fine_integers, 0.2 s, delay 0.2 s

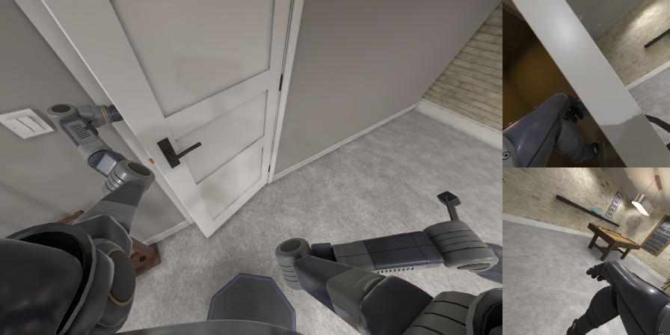R 277 -514 1016, 21 -30 -93, -15 -95 27, 96, tips 15 -12 123, 21 106 124, 4 106 125, -13 107 122, -28 104 102. L 600 440 1113, 42 -49 -76, -57 52 -64, 54, tips 15 -12 124, 21 -81 125, 4 -82 125, -12 -82 122, -28 -84 109. Camera 109 12 1497, 62 8 -78, 13 -99 0
27728,-51393,101610,28286,-1764,3303,9600,1494,-1204,12306,2111,10565,12424,395,10633,12532,-1254,10668,12163,-2814,10436,10223,60036,44027,111348,-10822,25491,-9663,5430,1477,-1222,12428,2139,-8122,12540,408,-8183,12539,-1250,-8152,12184,-2772,-8384,10935

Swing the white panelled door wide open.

27696,-51430,101603,28296,-1767,3307,9600,1492,-1200,12307,2112,10562,12425,393,10631,12533,-1256,10666,12164,-2814,10434,10224,60471,42708,111141,-10538,25674,-9857,5470,1493,-1188,12425,2136,-8136,12540,403,-8206,12563,-1247,-8086,12175,-2761,-8429,10920
